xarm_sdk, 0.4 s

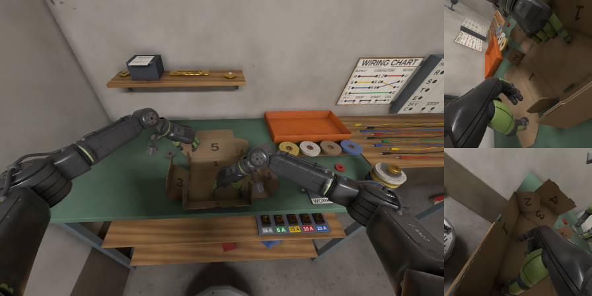R 457 -37 14, 0 1 -100, 7 100 1, 66, tips 17 -9 123, 15 99 125, 6 44 75, -10 40 66, -21 39 60. L 629 119 96, 35 3 -94, -5 100 1, 34, tips 15 -22 124, 24 -71 125, 6 -71 125, -10 -40 66, -22 -39 59. Base. Camera 104 -4 594, 72 -3 -69, -5 -100 0
right.set_servo_cartesian([457.4, -36.6, 14.5, 179.4, 0.1, 176.2])
right.set_gripper_position(581)
right.move_thumb(16.8, -9.3, 122.5)
right.move_index(15.2, 99.0, 125.3)
right.move_middle(6.0, 43.5, 74.6)
right.move_ring(-10.0, 40.4, 66.2)
right.move_little(-21.5, 39.4, 59.8)
left.set_servo_cartesian([629.0, 118.9, 95.8, 179.4, 20.4, -177.5])
left.set_gripper_position(301)
left.move_thumb(15.2, -22.1, 124.3)
left.move_index(23.7, -71.2, 125.4)
left.move_middle(6.1, -71.1, 125.5)
left.move_ring(-10.0, -40.1, 65.7)
left.move_little(-21.8, -39.5, 59.3)
base.move(0.0, 0.0, 0.0)

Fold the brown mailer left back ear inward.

right.set_servo_cartesian([453.2, -39.8, -2.5, 181.5, -0.5, 176.5])
right.set_gripper_position(448)
right.move_thumb(18.0, -7.5, 123.4)
right.move_index(17.4, 92.2, 127.1)
right.move_middle(6.0, 43.6, 74.7)
right.move_ring(-10.1, 40.7, 66.3)
right.move_little(-21.0, 39.6, 59.5)
left.set_servo_cartesian([627.9, 118.8, 59.3, 179.4, 20.4, -177.5])
left.set_gripper_position(183)
left.move_thumb(15.3, -27.6, 124.2)
left.move_index(23.6, -63.3, 125.4)
left.move_middle(6.0, -63.1, 125.4)
left.move_ring(-10.1, -40.2, 65.7)
left.move_little(-21.1, -39.5, 59.4)
base.move(0.0, 0.1, 0.0)
